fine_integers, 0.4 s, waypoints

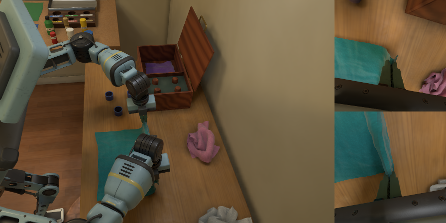R 610 -158 91, 12 0 -99, 99 0 12, 2. L 609 125 90, 11 0 -99, 99 -2 11, 2. Base. Camera 507 -596 959, 18 64 -74, 98 -19 7
60968,-15775,9130,21587,21567,1290,224,60900,12522,9000,21805,21436,1166,220,0,0,0

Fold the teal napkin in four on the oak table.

57077,-15665,11408,21235,21222,1950,452,57026,12689,11348,21449,21093,1946,450,4,-2,-1
